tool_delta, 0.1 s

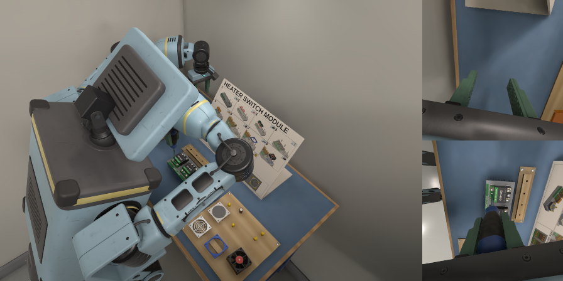R -111 775 656, 5 100 -2, 56 -1 83, 29. L -15 847 1014, 1 100 0, -85 1 -52, 51. Base. Camera 973, 3 76 64, 100 -4 0

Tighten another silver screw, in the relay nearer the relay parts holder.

R501498503504499561471 L500500500 B500500500
